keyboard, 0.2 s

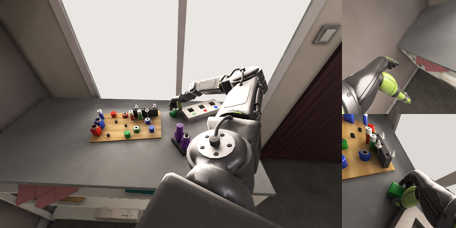R 24 562 652, -11 98 -13, -73 1 69, 17, tips 15 25 124, 15 70 125, 6 44 68, -10 40 60, -21 40 55. L -548 352 72, 0 100 0, 89 0 -46, 96, tips 15 12 123, 21 -106 124, 4 -106 125, -13 -107 122, -28 -104 102. Base. Head -63 41. Camera 583, 0 66 75, 100 0 0

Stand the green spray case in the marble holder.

R> r11 e1 x15 middle 0 0 -1
